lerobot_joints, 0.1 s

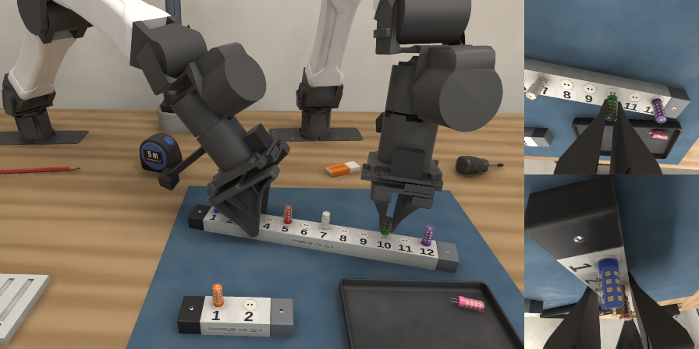R joints 51 50 61 34 77 -18, 399 167 819, 17 58 -80, -96 28 0, 35. L joints -6 23 92 52 84 -22, 442 339 847, 22 -9 -97, 29 96 -2, 11. Camera 848 171 1154, -87 1 -50, 2 100 0
{"right_j1.pos": 51.5, "right_j2.pos": 50.0, "right_j3.pos": 61.2, "right_j4.pos": 33.9, "right_j5.pos": 76.9, "right_j6.pos": -18.1, "right_grip.pos": 46, "left_j1.pos": -6.3, "left_j2.pos": 23.3, "left_j3.pos": 92.4, "left_j4.pos": 51.9, "left_j5.pos": 83.5, "left_j6.pos": -22.2, "left_grip.pos": 14}

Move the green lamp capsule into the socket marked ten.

{"right_j1.pos": 51.5, "right_j2.pos": 50.0, "right_j3.pos": 61.2, "right_j4.pos": 33.9, "right_j5.pos": 76.9, "right_j6.pos": -18.1, "right_grip.pos": 32, "left_j1.pos": -6.3, "left_j2.pos": 23.4, "left_j3.pos": 92.8, "left_j4.pos": 51.4, "left_j5.pos": 83.5, "left_j6.pos": -22.2, "left_grip.pos": 9}
